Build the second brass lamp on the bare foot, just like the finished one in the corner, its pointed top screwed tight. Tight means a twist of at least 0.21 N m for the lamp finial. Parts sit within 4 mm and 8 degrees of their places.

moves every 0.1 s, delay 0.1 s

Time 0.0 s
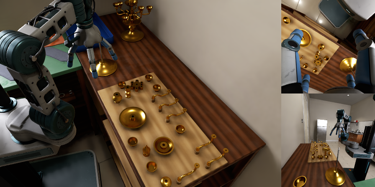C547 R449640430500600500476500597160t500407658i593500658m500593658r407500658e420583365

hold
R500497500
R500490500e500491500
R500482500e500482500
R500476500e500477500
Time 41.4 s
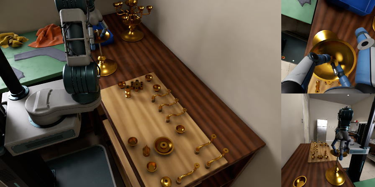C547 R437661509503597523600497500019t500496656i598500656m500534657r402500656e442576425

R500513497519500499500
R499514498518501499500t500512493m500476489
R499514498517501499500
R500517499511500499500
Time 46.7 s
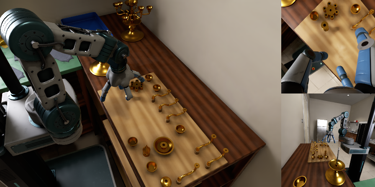C547 R483672409502597523541520411042t500486657i598500656m500547657r402500656e434567359

R525512451496516503500
R525512451495516503500e510504495
R526512451495516503500
R525513450496515503500
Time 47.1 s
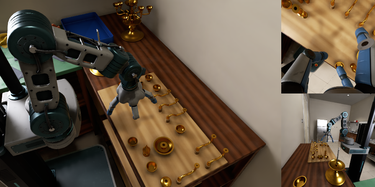C547 R492676391501598518521517404042t500486657i598500656m500547657r402500656e438569357

R526513451496515502500
R526512451495516502500
R525512451495516502500
R525512451495516501500
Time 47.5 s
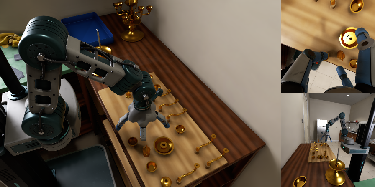C547 R503682369500599512498512401042t500486657i598500656m500547657r402500656e447571354

R525513451495516501500
R525512452495515501500
R526513452495515501500
R525515453495516500500e524518485
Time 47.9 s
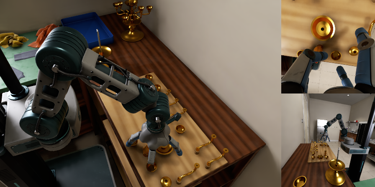C547 R513687348500600505475505403042t500486657i598500656m500547657r402500656e458576349

R523516457496515500500
R519515463496512500500
R515514474497508500500
R509513485498505499500
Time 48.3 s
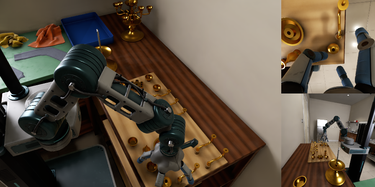C547 R521694332499600501458500409042t500486657i598500656m500547657r402500656e467583344

R504510492
hold
R501501500
hold
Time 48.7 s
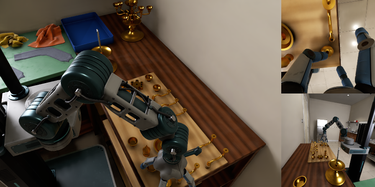C547 R523696330500600500456500410042t500486657i598500656m500547657r402500656e469585343

hold
Rt500496502m500503501
Rt500477507i498500501m500514503r501500501
Rt500453507i497500501m500525503r503500501
Rt500434500i496500501m500538500r504500501
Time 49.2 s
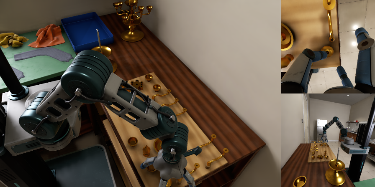C547 R523696330500600500457500410076t500464664i597500656m500559660r403500656e468585343

Rt500447495i497500501m500535497r503500501
Rt500468494
Rt500485495
hold
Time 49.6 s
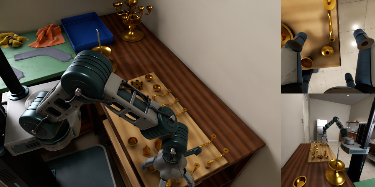C547 R523696330500600500457500410160t500411660i594500657m500591658r406500657e468585343

hold
Rt500511499i487500500m500488500r513500500
R500501500t500512500
Rt500511500i488500500m500489500r512500500
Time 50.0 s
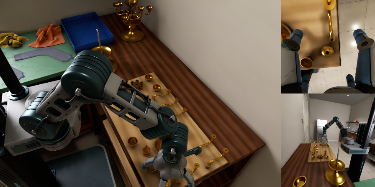C547 R523696330500600500457500410155t500413658i588500658m500587658r412500658e469585343

R500501500t500511500i488500500m500489500r511500500
R500501500t500511500i488500500m500489500r512500500
R500501500t500511500i488500500m500489500r511500500
R500501500t500511500i488500500m500489500r511500500
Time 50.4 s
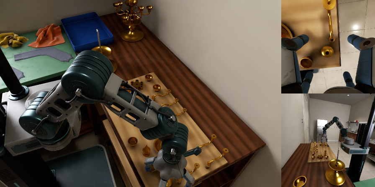C547 R523697330500600500457500410127t500427658i573500658m500574658r427500658e469585343

R500501500t500511500i488500500m500489500r511500500
R500502500t500511500i488500500m500489500r511500500
Rt500511500i488500500m500489500r511500500
R500501500t500512500i488500500m500489500r512500500
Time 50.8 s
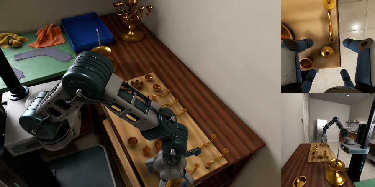C547 R523698330500600500457500410098t500443658i558500658m500560658r441500658e469586343

R500501500t500512500i488500500m500489500r512500500
Rt500512500i488500500m500488500r512500500
R501501500t500513500i488500500m500488500r512500500
R500501500t500512500i488500500m500487500r513500500
